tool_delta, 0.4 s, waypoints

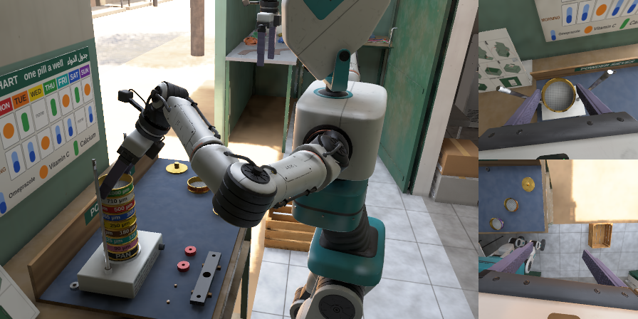R 109 317 1545, 0 100 0, 33 0 94, 128. L -279 467 844, -56 82 11, 18 0 98, 92. Base. Camera 1596, 1 43 90, 100 -3 0

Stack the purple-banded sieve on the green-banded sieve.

L499500483500500500505 B500500500
